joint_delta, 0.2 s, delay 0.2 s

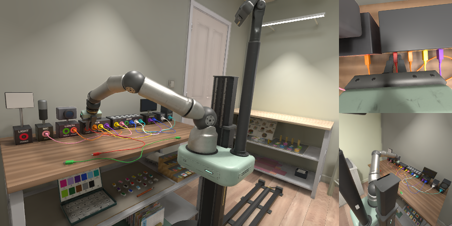R joints 27 63 -59 76 54 45 0, 368 -628 50, 0 -42 -91, -100 -1 0, 11. Torso joints 467. Base. Camera 783 492 364, -70 -70 -17, -71 70 6

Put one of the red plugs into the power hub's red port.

R498497501507502492496515 B500500500
